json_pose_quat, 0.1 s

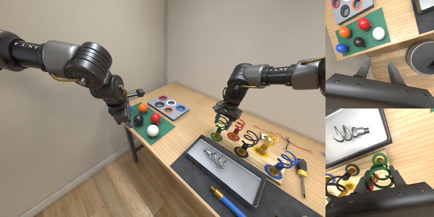R 613 -276 122, 0 0 -100, 76 65 0, 53. L 507 179 221, 33 -7 -94, -91 -30 -29, 48. Base. Camera 137 7 581, 79 6 -61, 8 -100 0
{"right": {"position": [0.613, -0.276, 0.122], "rotation": [0.000, -0.420, -0.908, 0.000], "gripper": 0.053}, "left": {"position": [0.507, 0.179, 0.221], "rotation": [0.072, -0.793, 0.585, -0.154], "gripper": 0.048}, "base": [0.000, 0.000, 0.000]}

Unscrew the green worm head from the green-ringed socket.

{"right": {"position": [0.613, -0.276, 0.123], "rotation": [0.000, -0.435, -0.900, 0.000], "gripper": 0.070}}
